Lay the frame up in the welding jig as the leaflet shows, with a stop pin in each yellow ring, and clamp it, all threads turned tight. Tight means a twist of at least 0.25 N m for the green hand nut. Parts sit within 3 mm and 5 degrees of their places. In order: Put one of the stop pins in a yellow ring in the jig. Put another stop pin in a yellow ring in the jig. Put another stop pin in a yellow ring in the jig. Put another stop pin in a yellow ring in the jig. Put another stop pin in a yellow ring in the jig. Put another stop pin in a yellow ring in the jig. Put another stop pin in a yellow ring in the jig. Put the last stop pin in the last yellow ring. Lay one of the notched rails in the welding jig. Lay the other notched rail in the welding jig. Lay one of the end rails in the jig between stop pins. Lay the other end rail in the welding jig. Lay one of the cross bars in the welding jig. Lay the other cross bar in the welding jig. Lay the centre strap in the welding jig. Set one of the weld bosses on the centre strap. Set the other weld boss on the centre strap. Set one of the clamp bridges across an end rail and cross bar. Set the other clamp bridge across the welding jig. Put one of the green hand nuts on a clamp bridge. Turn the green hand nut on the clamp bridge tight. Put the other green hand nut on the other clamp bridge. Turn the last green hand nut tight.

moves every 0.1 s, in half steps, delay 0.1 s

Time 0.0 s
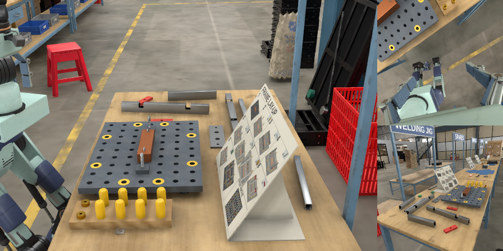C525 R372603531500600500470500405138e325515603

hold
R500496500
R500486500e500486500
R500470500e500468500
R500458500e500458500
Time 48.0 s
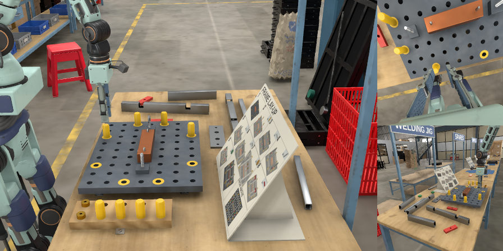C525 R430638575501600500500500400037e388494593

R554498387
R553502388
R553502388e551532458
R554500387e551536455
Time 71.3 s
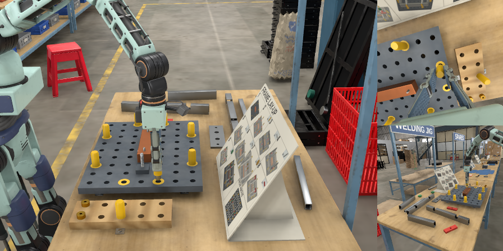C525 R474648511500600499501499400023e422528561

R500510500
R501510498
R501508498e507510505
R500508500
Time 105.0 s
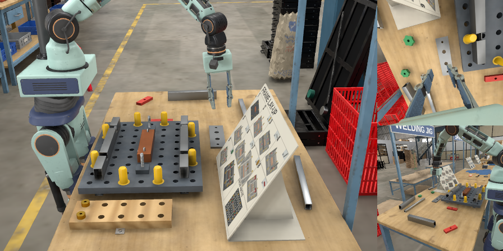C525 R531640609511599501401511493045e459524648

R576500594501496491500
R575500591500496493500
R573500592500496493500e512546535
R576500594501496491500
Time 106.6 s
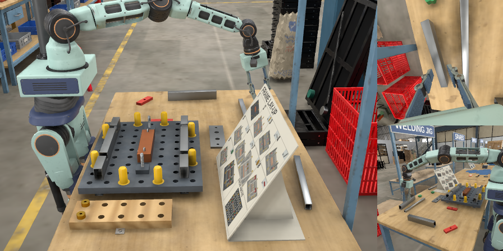C525 R573655663524597503404524486045e471563656

R504506491
R509516484500498500500
R512534486
R512542494
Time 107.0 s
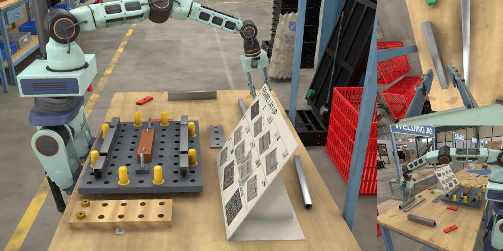C525 R574658660524597503404524485045e473568653

R508534498
R504518501500500500469
R503506499
hold
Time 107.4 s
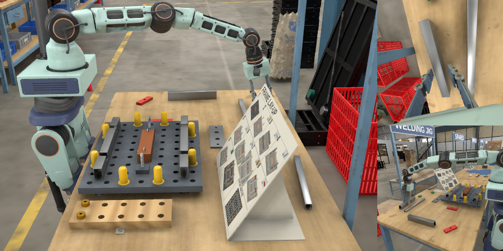C525 R575664660524597503404524485043e474573650

hold
hold
hold
hold
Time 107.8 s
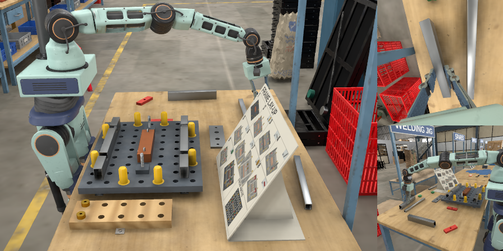C525 R575663660524597503404524485027e474574650

hold
R503502499
R503492499
R503474499
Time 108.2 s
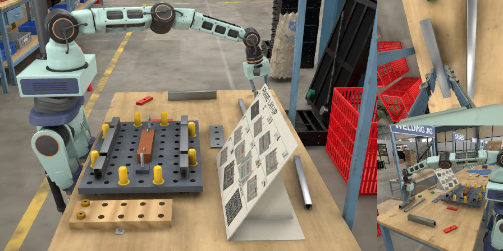C525 R575663660523597503404524485025e474573650

R500438500501502498500
R490408498500504500500
R474388489502510501500e475402536
R457388478503518502500
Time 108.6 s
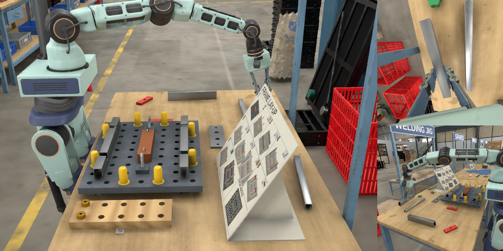C525 R574650659524597503404524488025e471558655

R429416463507532505500
R402454452507544507500
R389482442508548510500
R383492441508550510500
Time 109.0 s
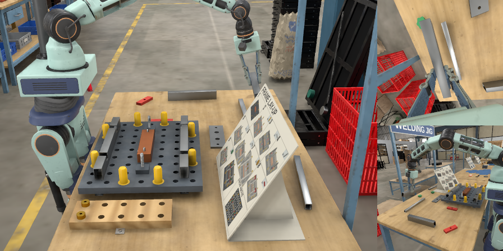C525 R560635652522597503403522510025e462539661

R382498438508552510500e449438521
R385498442506552509500
R387498441506552509500
R386498440506552509500
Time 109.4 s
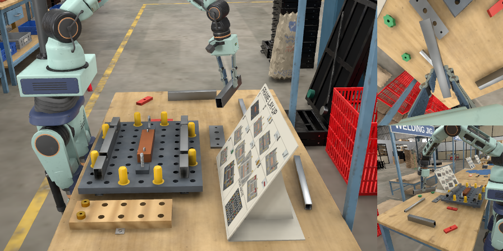C525 R532634638517598502415514551025e448521665

R385498437505550511500
R386498440505550511500
R387498441503552509500e466472500
R386498440503554509500e468474500
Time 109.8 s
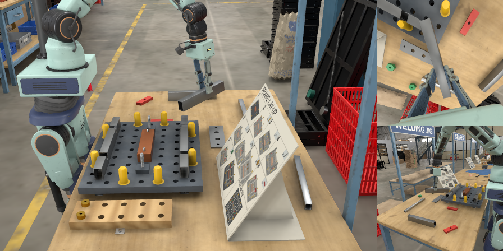C525 R508634625512599502440506580025e439511663

R386498440502552508500e473476493
R387498438502552508500e475476490
R390502441502550508500e484482489
R397508445502548508500e493488485
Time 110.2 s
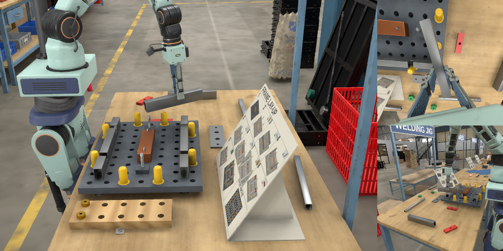C525 R486634613509600500471502596025e434506661

R420522457500538507500e512502486
R451532473499524504500e524512487
R478528487e523516494
R495516494e516512499
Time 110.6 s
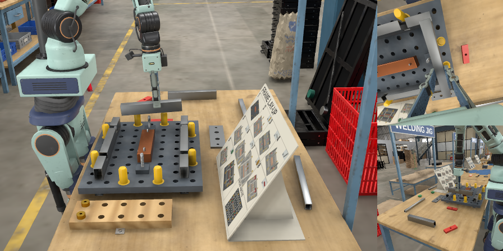C525 R468640604505600500499500600025e437506657

R498506499499500502500
hold
hold
hold
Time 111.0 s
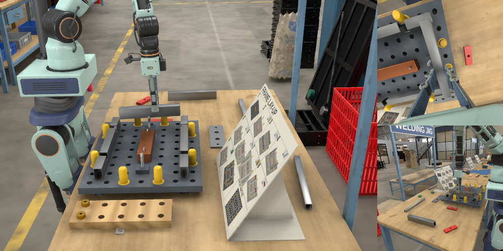C525 R468641604504600499499501600025e438507657

hold
R502500501
R502502504
R501506503
R496506502
R492504502
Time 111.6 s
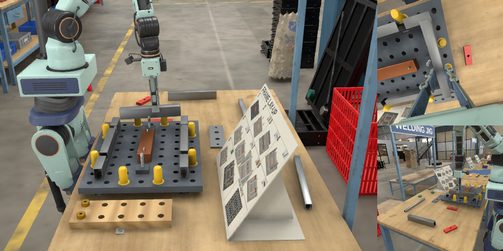C525 R468643604504600499499501600025e439507657

R494504501501500503500
R499506502500500507500
R502508501500500507500
R502510501499500504500
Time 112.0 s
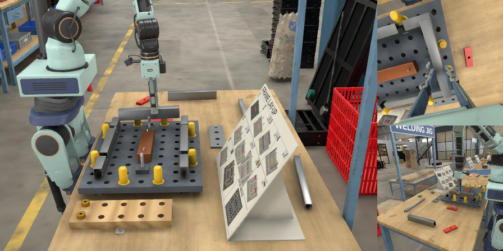C525 R467644605501600499499501600025e441510659

R500510500
R500508500
R502508501
R500508500
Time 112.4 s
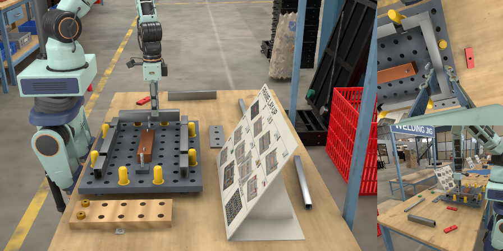C525 R467647605500600499499501600025e443511659

R500508500
R500508500
R502510501
R499510502
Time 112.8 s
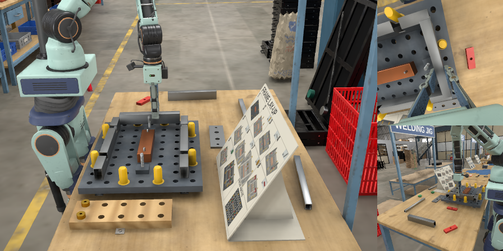C525 R467649605500600499499501600025e445513658

R499508502
R499508502
R501508503
R501508503
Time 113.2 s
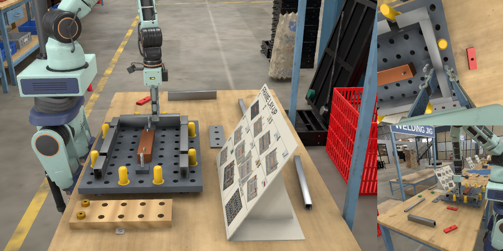C525 R467652605500600499499501600025e446514658

R501508503
R499506502502500501500
hold
R499498502
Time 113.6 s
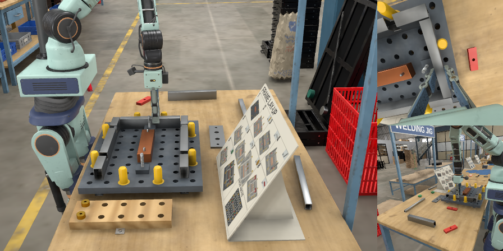C525 R468653605500600499499501600025e447515658

hold
hold
hold
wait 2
R499500502500500500510
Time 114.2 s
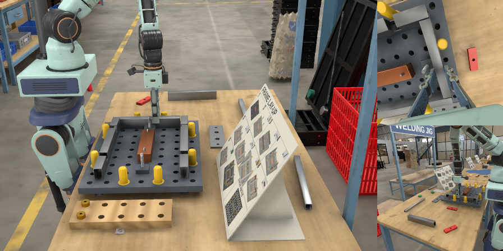C525 R467653605500600499499501600025e447515658

hold
hold
hold
R500496500
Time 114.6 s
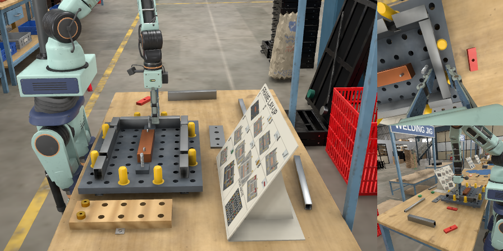C525 R467653605500600499499501600036e447515658

R500484500
R501470506500496500510
R506454519500482500500
R511454540502462501500
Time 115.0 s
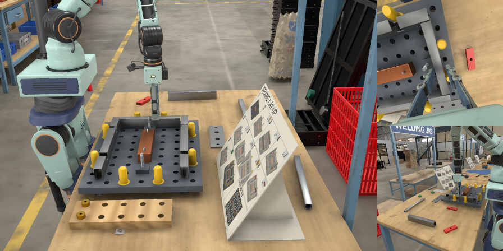C525 R468647607500600499494501600041e441511659

R517474563502440501500
R524492578500424500500
R524500585500418500500
R524500585500418500500e472494522
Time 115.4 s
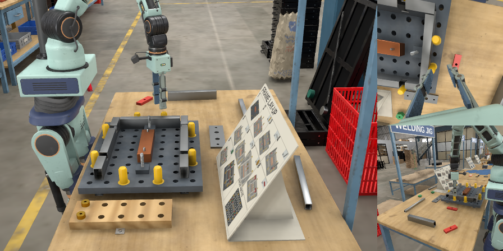C525 R472644623500600499444501583046e432506663

R524500585500418500500
R524500585502420501500
R524500585502420501500
R524500585503418499500
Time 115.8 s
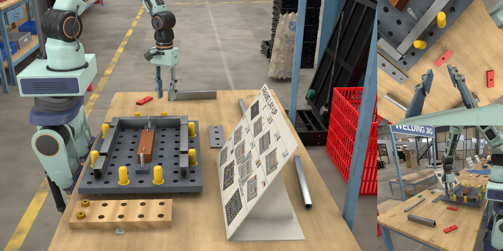C525 R478644641500600499406500535046e428506667

R524500585501418498500
R525498583500418500500
R522500584502420501500
R524500585503420499500e499510512
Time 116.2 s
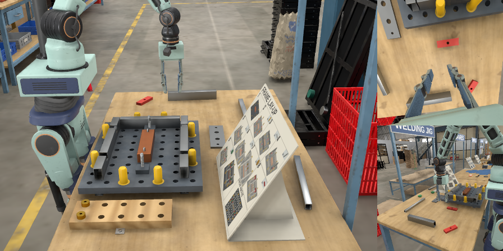C525 R483644660500600499404499473046e427506669

R524500585503418499500
R521500585500418500500
R523500582500420500500
R524500585503420499500
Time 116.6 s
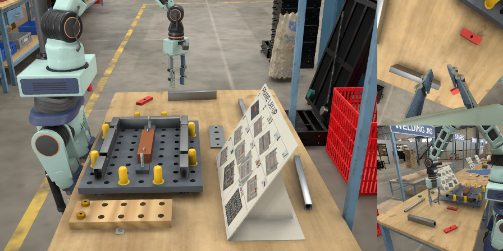C525 R488644679500600498438499422046e427510673

R525500583503420499500
R522506581502422501500
R520526573500430500500
R516544557501446498500
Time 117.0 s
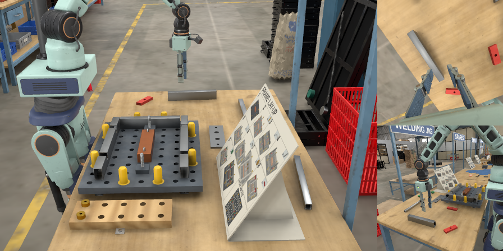C525 R492645694500600499485499401046e431513675

R508552530503472499500
R503548507503492499500
R500532500
R498514499501500498500
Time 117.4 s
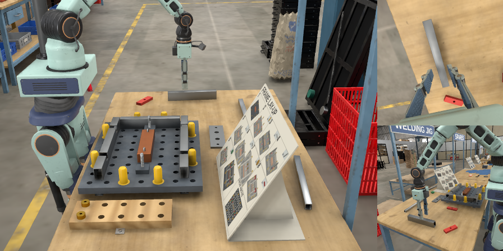C525 R494656700500600499505499400046e437522678

hold
R501500498
hold
hold
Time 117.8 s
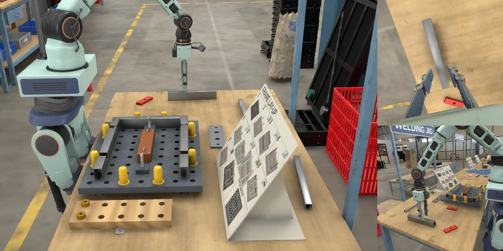C525 R494656700501600500505500400046e437522678

hold
R507508500
R514516500
R513530499e514526512
R510538500
